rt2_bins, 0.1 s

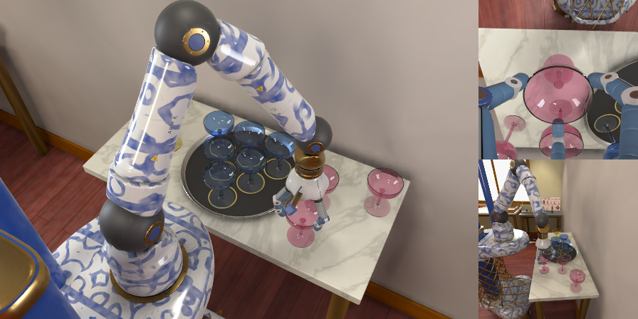R 364 -212 128, 0 -1 -100, 49 87 -1, 81, tips 0 -49 147, 43 24 146, -42 24 147. Base. Camera -230 -405 1011, 56 34 -75, 49 -87 -3

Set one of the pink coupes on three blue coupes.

0 132 140 141 128 128 128 136 128 128 128 128 128 128 128 128 128 128 128 128
